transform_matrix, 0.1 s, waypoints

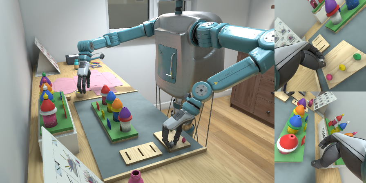R 589 -40 125, 0 -1 -100, 50 86 -1, 60, tips 15 9 124, 21 84 126, 4 84 125. L 366 442 37, 0 0 -100, -100 0 0, 7, tips 15 -36 125, 22 -59 126, 4 -57 125. Base. Camera 753 1012 520, -37 -85 -37, -92 40 -1
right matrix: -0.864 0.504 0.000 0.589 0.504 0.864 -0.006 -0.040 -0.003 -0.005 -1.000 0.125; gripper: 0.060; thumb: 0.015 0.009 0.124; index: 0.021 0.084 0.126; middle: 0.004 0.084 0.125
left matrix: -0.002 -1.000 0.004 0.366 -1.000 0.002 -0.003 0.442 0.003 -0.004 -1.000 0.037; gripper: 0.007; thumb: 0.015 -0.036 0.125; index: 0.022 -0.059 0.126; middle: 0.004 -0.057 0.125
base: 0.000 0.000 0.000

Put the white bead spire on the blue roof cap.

right matrix: -0.864 0.504 0.000 0.588 0.504 0.864 -0.006 -0.040 -0.003 -0.005 -1.000 0.125
left matrix: -0.002 -1.000 0.011 0.370 -1.000 0.002 -0.011 0.432 0.011 -0.011 -1.000 0.069; gripper: 0.000; thumb: 0.016 -0.048 0.121; index: 0.021 -0.051 0.123; middle: 0.004 -0.054 0.124
